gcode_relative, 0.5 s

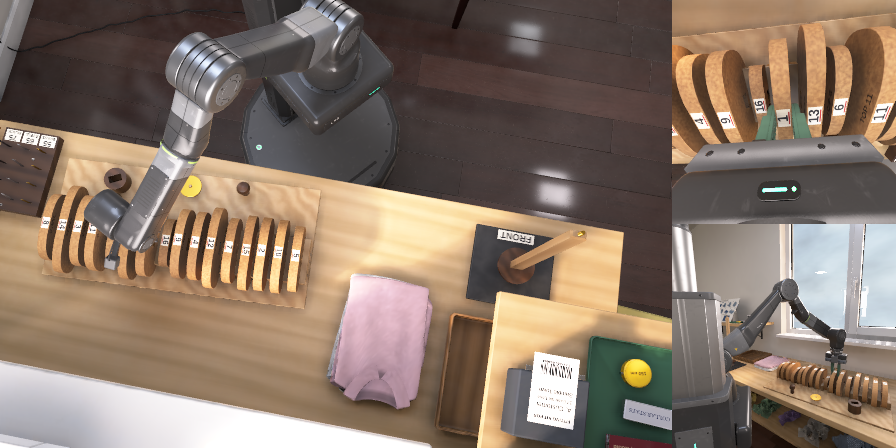R 139 -608 109, 0 0 -100, -72 -69 0, 20. Base. Camera 623 -439 1478, -16 14 -98, 62 78 1

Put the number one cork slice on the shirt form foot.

G91 G1 X0.2 Y0.6 Z41.2 A0.0 B0.0 C0.0 S0.1
